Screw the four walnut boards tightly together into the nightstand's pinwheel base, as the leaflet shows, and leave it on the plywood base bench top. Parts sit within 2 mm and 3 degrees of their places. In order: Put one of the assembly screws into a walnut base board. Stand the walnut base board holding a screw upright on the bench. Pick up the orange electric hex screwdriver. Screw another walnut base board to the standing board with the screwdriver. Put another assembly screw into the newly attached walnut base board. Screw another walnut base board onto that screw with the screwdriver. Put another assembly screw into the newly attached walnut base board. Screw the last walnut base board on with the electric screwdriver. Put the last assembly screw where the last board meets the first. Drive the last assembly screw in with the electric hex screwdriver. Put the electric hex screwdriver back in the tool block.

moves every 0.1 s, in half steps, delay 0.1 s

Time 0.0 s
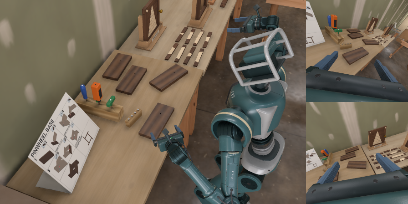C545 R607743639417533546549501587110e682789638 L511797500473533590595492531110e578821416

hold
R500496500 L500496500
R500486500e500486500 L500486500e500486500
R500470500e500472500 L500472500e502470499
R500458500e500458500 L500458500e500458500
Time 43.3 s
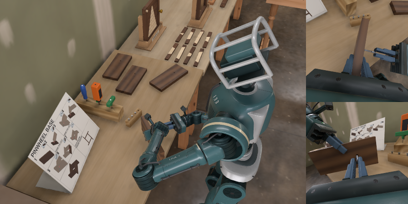C545 R507830530407497464464500593009e629814533 L494825515477582552591500541022e494763415

R490500495
R492500496
R495500497
R495498497
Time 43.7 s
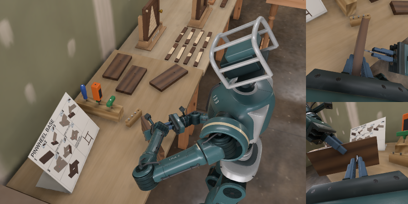C545 R505830529407497464464500593009e627814533 L494825515477582552591500541022e494763415

R495498497
hold
hold
hold
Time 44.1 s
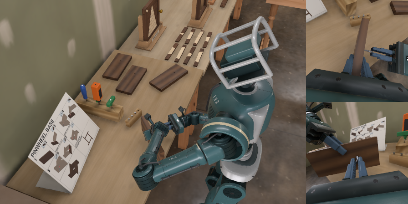C545 R504830529407497464464500593009e627815533 L494825515477582552591500541022e494763415

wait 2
R498500501
hold
R495502497
R492502496
R491500497
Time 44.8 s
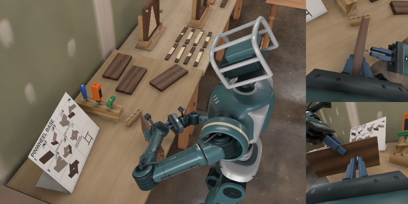C545 R503830529407497464464500593009e626815533 L494825515477582552591500541022e494763415

R492500496
R492500496
R492498496
Re497502509
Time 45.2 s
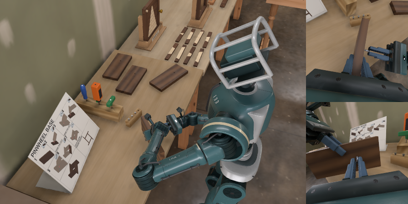C545 R501830528407497464464500593009e624815533 L494825515477582552591500541022e494763415

R498500501
hold
R500500500
R500500500500500500540
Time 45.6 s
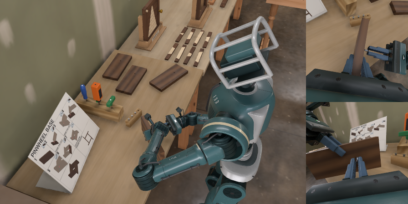C545 R501830528407497464464500593009e624815534 L494825515477582552591500541022e494763415

R500500500500500500540
R500500500500500500540
R500500500500500500540
R502500499500500500538
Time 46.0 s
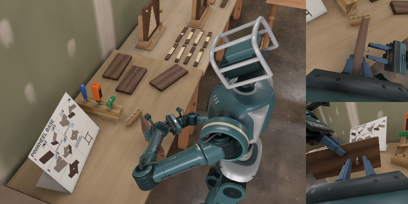C545 R501830528407497464464500593038e624815534 L494825515477582552591500541022e494763415

hold
hold
hold
hold
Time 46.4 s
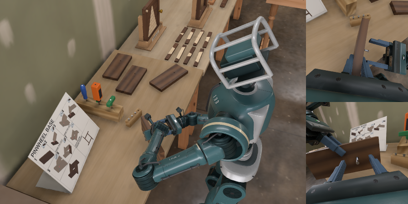C545 R501830528407497464464500593072e624815534 L494825515477582552591500541022e494763415

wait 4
R512500505
R526500511
R541500517
R543500518
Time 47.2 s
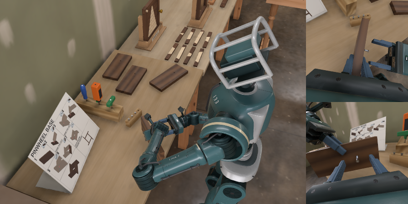C545 R504830529407497464464500593072e626815534 L494825515477582552591500541022e494763415

R529500512 L500506500
L500514500
L502524499
L502528499
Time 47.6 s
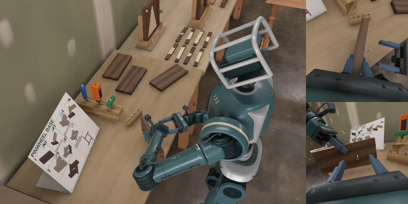C545 R509830531407497464464500593072e631813535 L494828515477582552591500541022e494765416

L502526499
L500518500
hold
L500502500
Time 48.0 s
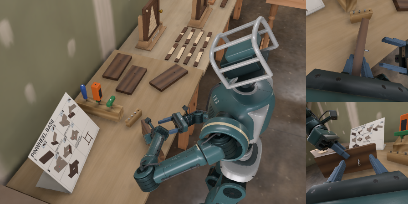C545 R509830531407497464464500593072e631813535 L494833515477582552591500541022e495767416

hold
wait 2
L500502500
L500506500
L502510499
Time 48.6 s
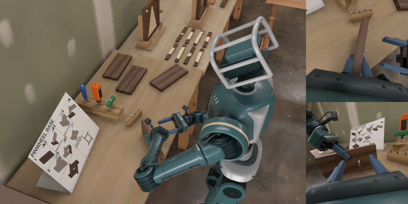C545 R509830531407497464464500593072e631813535 L494834516477582552591500541022e495768416

L502508499
L500508500
L500510500
L502510499
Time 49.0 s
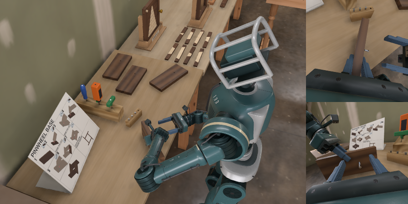C545 R509830531407497464464500593072e631813535 L494837516477582552591500541022e495769417

L501510497
L500498500
hold
hold
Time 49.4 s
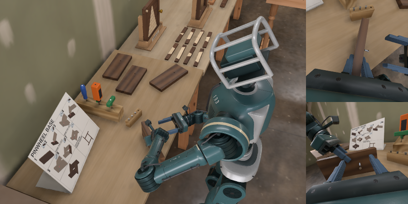C545 R509831531407497464464500593072e631813535 L494837516477582552591500541022e495769417

hold
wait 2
R496496514500504494500 L500500500500500500514
R491490530498508486500
R488484548497510478500
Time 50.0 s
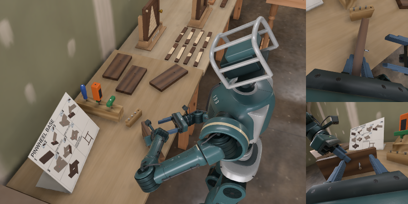C545 R509830532406499465465501594072e632813536 L494837516477582552591500541022e495769417

R484480557495512472500e505498570 L499498498
R484476562495514470500e493502530 L501488497
R483476566493518471500e480506498 L501474496
R484478568494518468500e467512481 L501454496
